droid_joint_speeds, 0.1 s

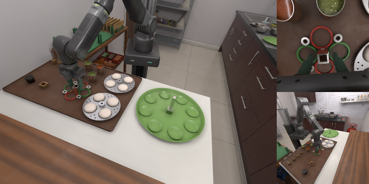R joints 30 56 73 0 51 -12, 529 -346 37, 0 0 -100, 31 95 0, 50. Torso joints 423. Base. Camera 1092 -43 552, -74 4 -67, -4 99 10

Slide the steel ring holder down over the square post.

[0.00, 0.01, 0.01, 0.00, -0.02, 0.00, 0.54, -0.001, 0.000, 0.000, 0.00]
